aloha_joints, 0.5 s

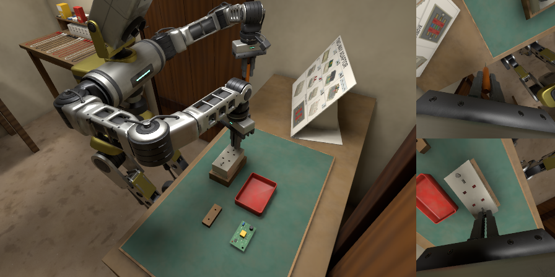R joints 94 14 -93 88 -85 88 -168, 443 -7 104, -1 0 -100, -88 48 1, 6. L joints 108 55 -84 108 106 -106 4, 399 240 236, 0 1 -100, -79 -62 -1, 15. Torso joints 366. Base. Camera 618 -555 668, -33 65 -68, 91 41 -5
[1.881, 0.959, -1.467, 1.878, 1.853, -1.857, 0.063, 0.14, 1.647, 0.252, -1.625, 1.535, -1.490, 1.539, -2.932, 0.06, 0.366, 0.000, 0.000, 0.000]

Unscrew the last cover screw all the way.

[1.882, 0.959, -1.467, 1.877, 1.853, -1.858, 0.063, 0.00, 1.647, 0.252, -1.625, 1.535, -1.490, 1.539, -2.930, 0.68, 0.366, 0.000, 0.000, 0.000]
